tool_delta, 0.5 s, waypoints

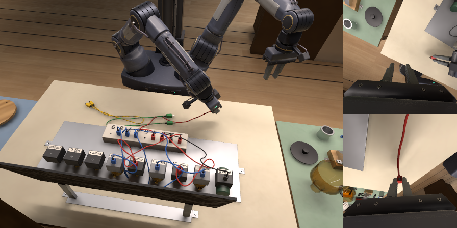R 213 709 651, 46 86 21, -42 0 91, 13. L 410 546 688, 0 100 0, -97 0 -25, 31. Base. Camera 797, 2 75 66, 100 -3 0

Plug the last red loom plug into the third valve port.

R533481358493557474487 L500500500 B500500500
